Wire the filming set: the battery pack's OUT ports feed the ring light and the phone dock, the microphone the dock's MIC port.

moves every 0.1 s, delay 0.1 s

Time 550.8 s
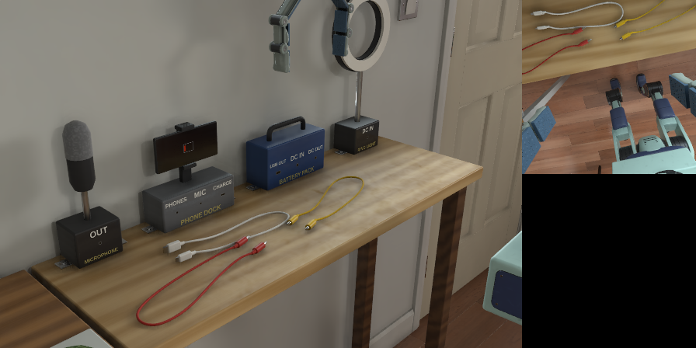C524 R521562496500600500568500573138e594482448

hold
B505500497
B518502490
B531503483
B537503481
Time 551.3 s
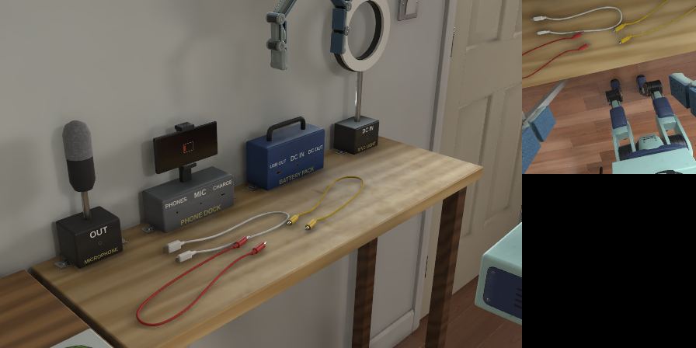C524 R519562501499600501570500572138e592482450

B530502485
B515501492
hold
hold
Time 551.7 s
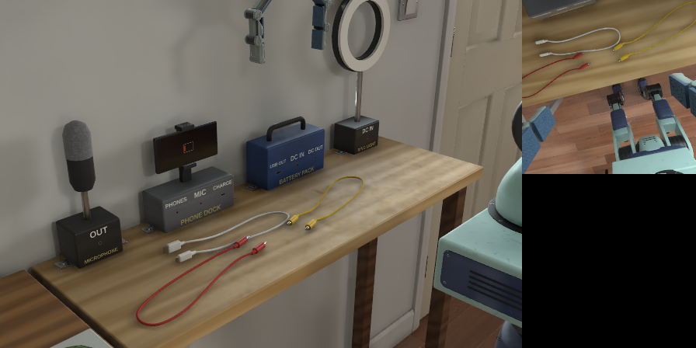C524 R512562512500600500572500569138e583482459

hold
hold
hold
hold
R500501500
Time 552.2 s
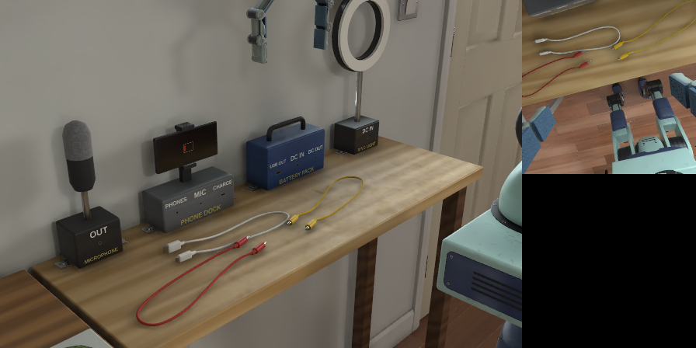C524 R513562511500600500572500569138e583482459

R500506500e500506500
R500512500e500513500
R500518500e500519500
R500523500e500521500
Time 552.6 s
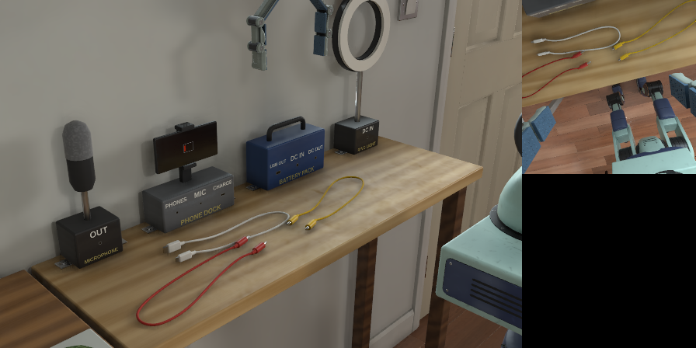C524 R513566511500600500572500569138e583485459

R500528500e499522500
R500525500e500521500
R500521500e500521500
R500520500e500521500
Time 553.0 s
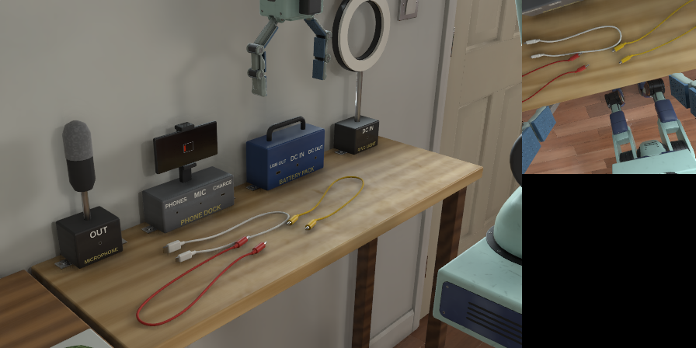C524 R513577511500600500572500569138e583494459

R500520500e500521500
R500521500e500521500
R500520500e500521500
R500520500e500521500
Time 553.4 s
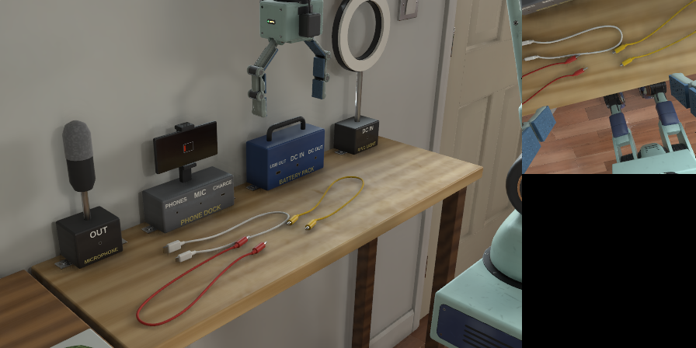C524 R513586511500600500572500569138e583503459

R500521500e500521500
R500521500e500521500
R500521500e500521500
R500517500e501521500
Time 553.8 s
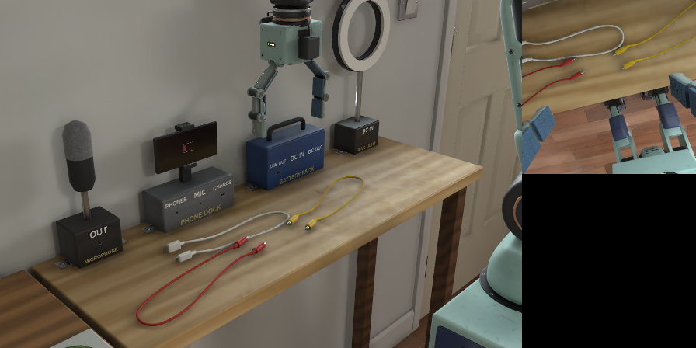C524 R513595511500600500572500569138e583512459

R500511500e501518499
hold
R500501500
hold
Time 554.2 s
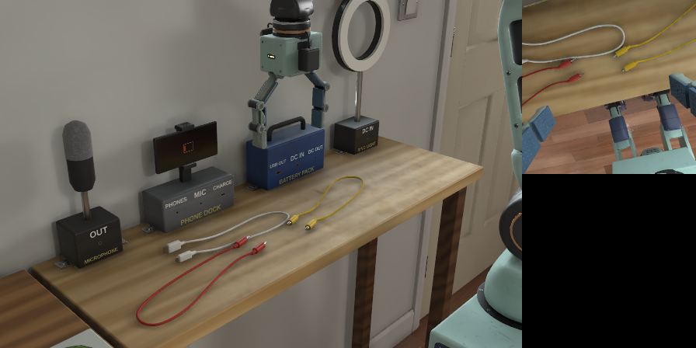C524 R513599511500600500572500569138e583519459

hold
hold
R502507502501494501478
R505514504502486502460
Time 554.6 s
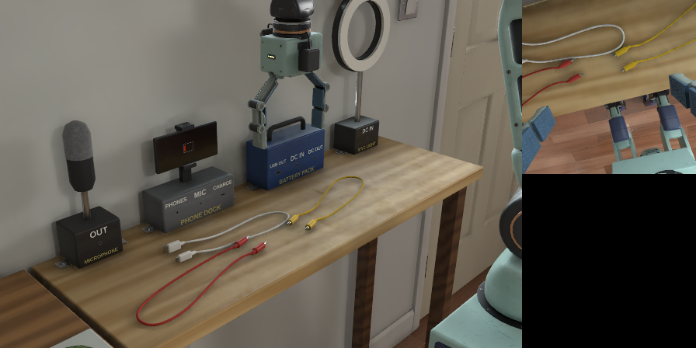C524 R513599511500600500572500570138e583519459

R507517505502477503460
R506517505502470505460
R506516505502467506460
R506515505502467506460
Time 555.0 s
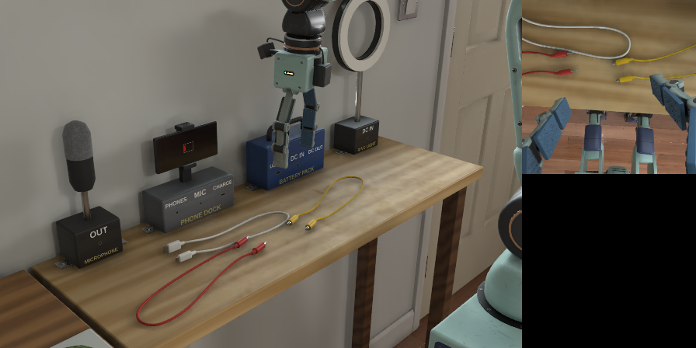C524 R516606513493600502541501591096e586518457

R505515504502467506465
R505515504501467507460
R505515504500467507474
R505515505499467506481
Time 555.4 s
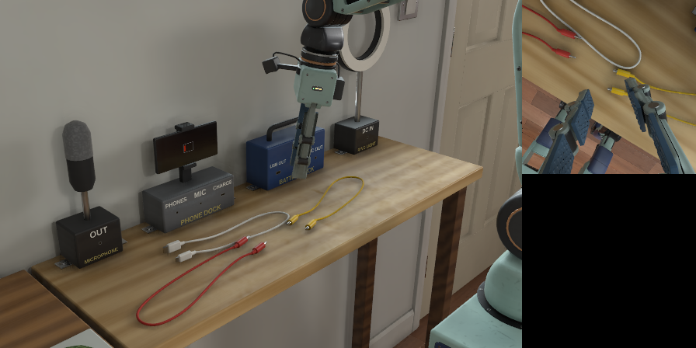C524 R518613515483599499492500600038e589518457

R506515504498466506500
R506515504497466506500
R506516504497466505500
R505515505496467505500
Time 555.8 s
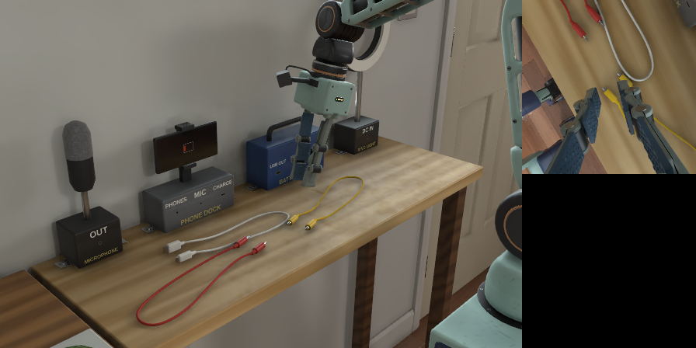C524 R521620517479596484440500580026e586520464

R506515504496470504500
R506514504497475503500
R506515503498482502500
R506516504498490501500
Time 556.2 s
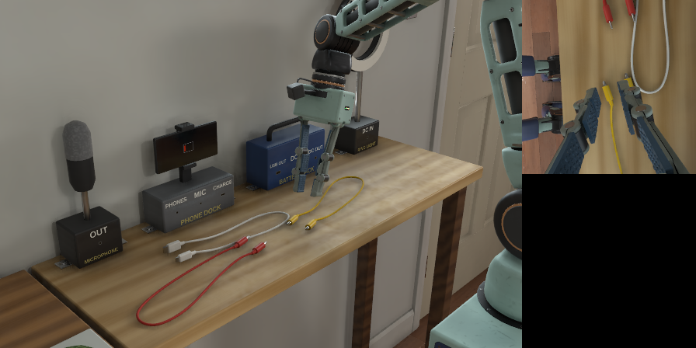C524 R523626519482594472416500554026e582522472

R504510503
hold
hold
R500500500
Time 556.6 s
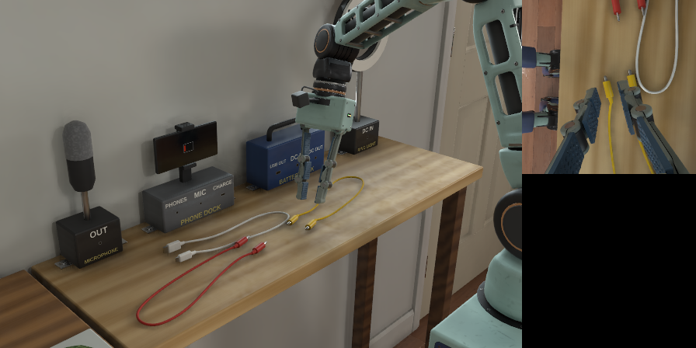C524 R525629519483594470413500550026e580524476

R500503500500500500496
R501514498
R502525496
R501527497
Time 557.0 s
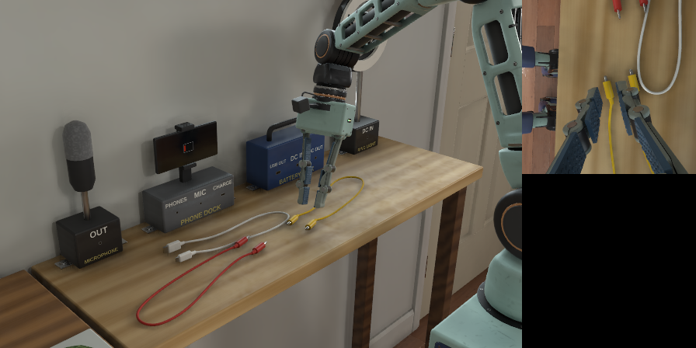C524 R525633519483594470413500550022e580524476

R501523499
R500516500
R500510500
R500505500
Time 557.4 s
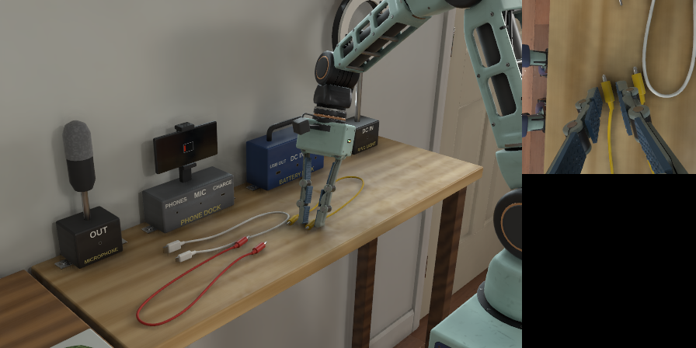C524 R525642518483594470413500550022e578526480

R500505500501500500490
R500505500500500500490
R500505500500500500490
R499504500500500500493
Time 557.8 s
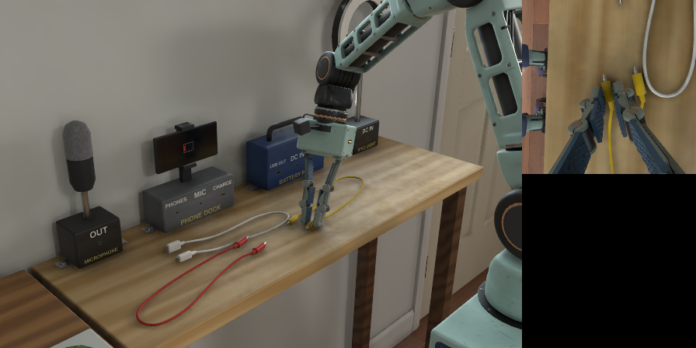C524 R525642518483594470413500550012e578526480

R500504500500500500494
R500504500500500499494
R500504500500500499494
R500504500500500500500
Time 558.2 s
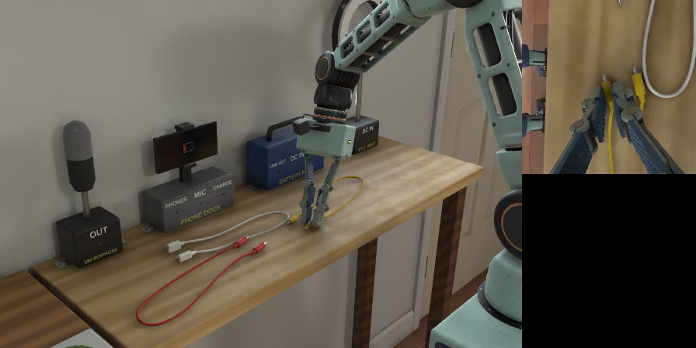C524 R525642518483594470413500550011e578526480

hold
hold
R505493507
R511482516500503500500
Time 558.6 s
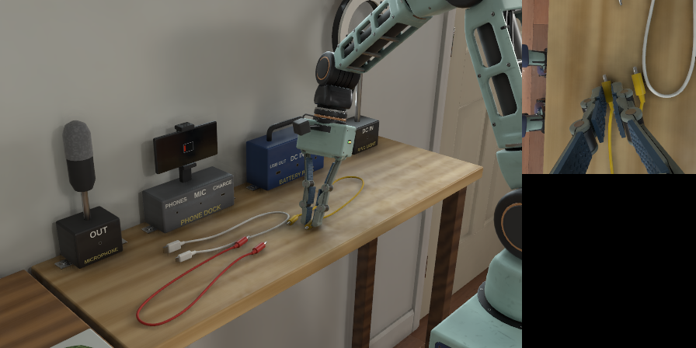C524 R525642518483594470413500550011e578526480

R519473529500513500500
R525473540500523500500
R528481546500530500500
R529490546500534500500
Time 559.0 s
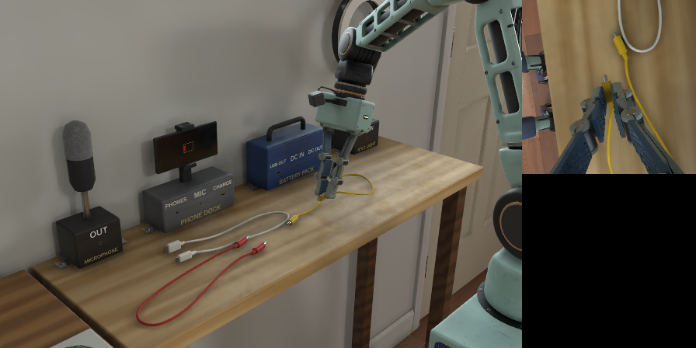C524 R534631532476594475428500569011e583525479

R529495546500537499500
R529496547500537499500
R529497547500537500500
R529499546501536500500
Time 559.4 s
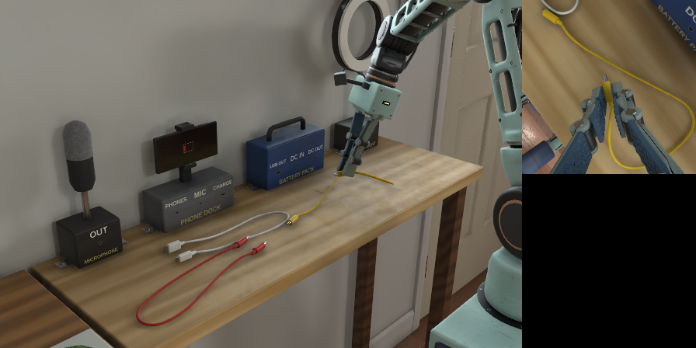C524 R548629552467594490474501597011e587525481

R529500546501536500500
R529502546501536499500
R529504546500536499500
R529504546501537500500e492508513
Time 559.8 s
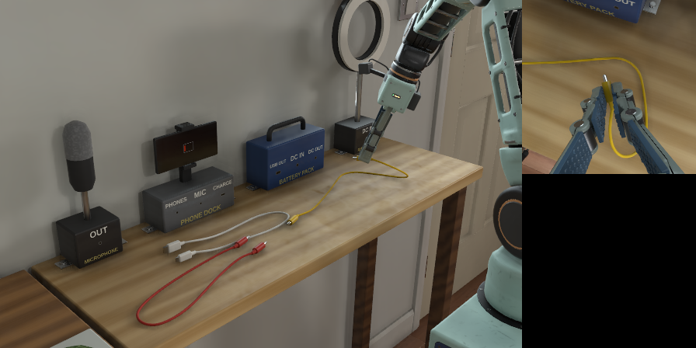C524 R561629572467594509528501596011e588526485

R530506548501535500500
R530507549501531499500
R525508550501520499500
R515509545501508500500
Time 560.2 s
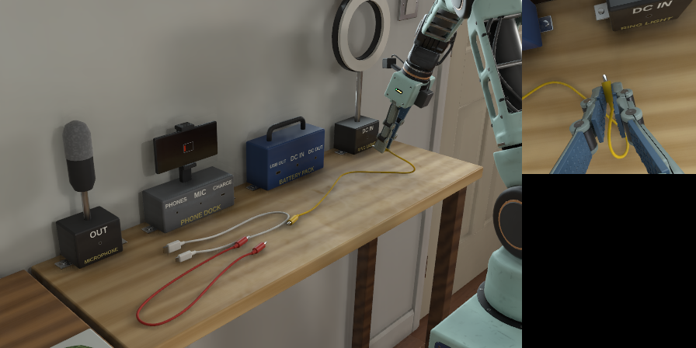C524 R575632592475594523569501572011e585532493

R504510535
R495509523
R494504511
R497501503
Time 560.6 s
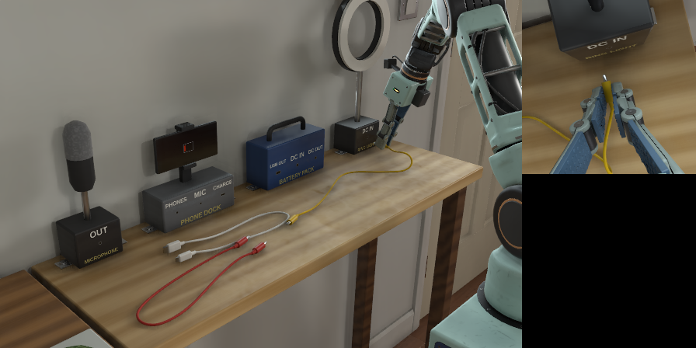C524 R576636606476594524572500569011e584541505

hold
R499500499500500500500
R500500500
R500500501
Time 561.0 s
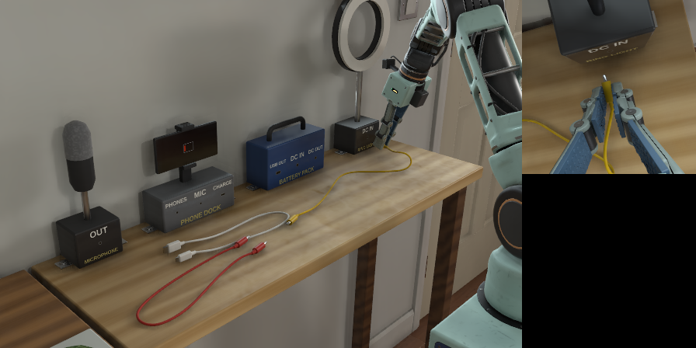C524 R576636606476594525572500569011e584541506

R500499506
R499497512500501500500
R498497514
R496498512
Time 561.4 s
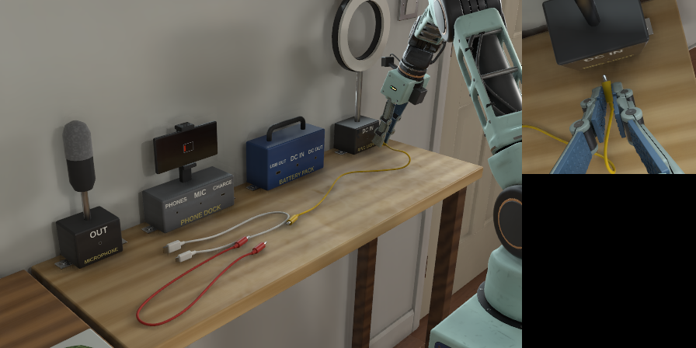C524 R576635609476594525573500569011e584543507

R496499508
R496499506
R496500504
R495500504
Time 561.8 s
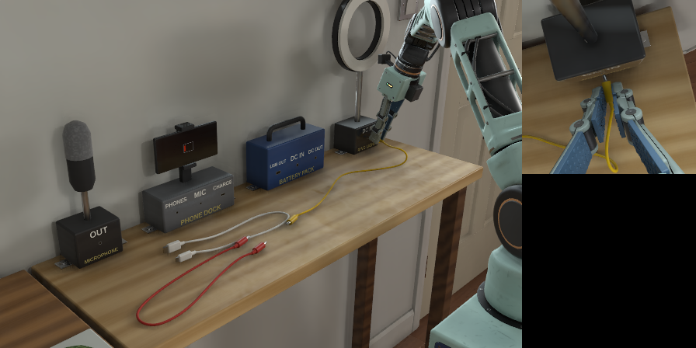C524 R574634613476594525573500569011e583546510

R495500505
R493500507
R492500508
R491500508
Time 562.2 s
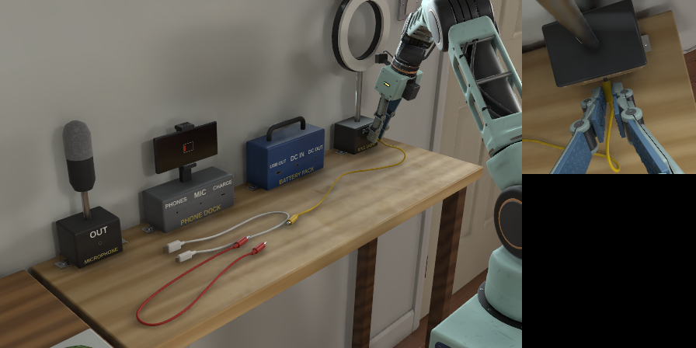C524 R573634614477594524573500569011e583548512

R492500508
R495500505
R498500501
R501500498
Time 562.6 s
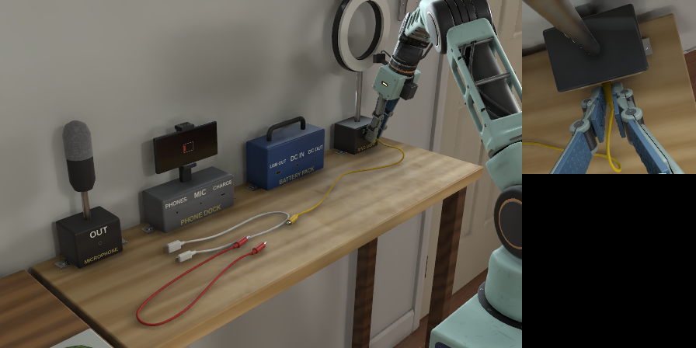C524 R572634615477594524573500569011e583549513

hold
R501500498
hold
hold
R501500498499500500515
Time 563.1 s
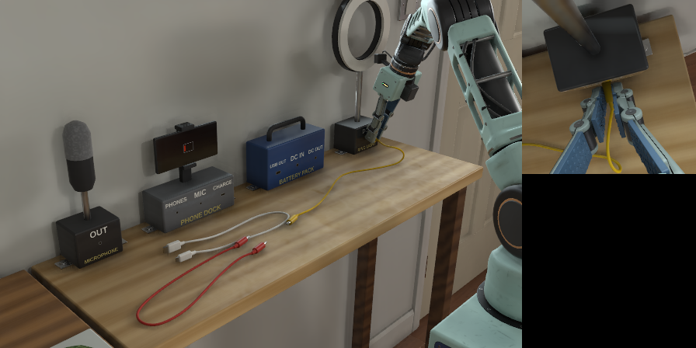C524 R572634614476594525573500569011e583547511

hold
hold
hold
R501493497
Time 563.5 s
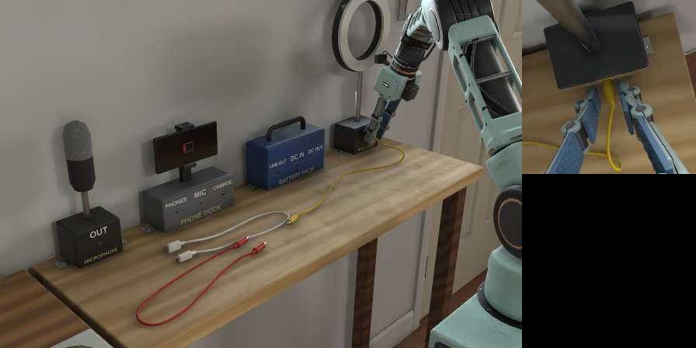C524 R573634614476594525573500569026e583547511

R501482492
R494476478500495500500
R482480461500487500500
R472487450500477500500e498475469
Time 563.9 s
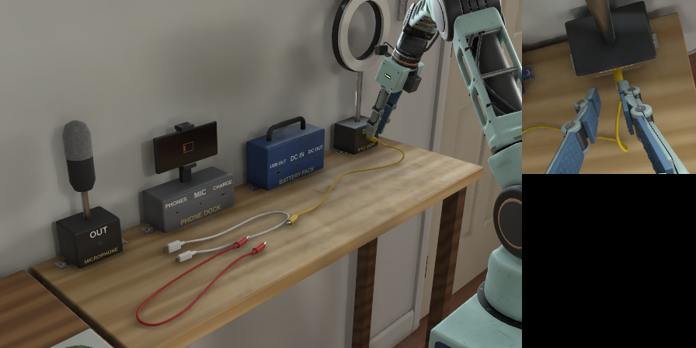C524 R571627607475594524569500573026e583543507

R469494449500469499500e500481475
R469498450499465499500e503486482
R469499451499463500500e503490486
R469498450499463500500
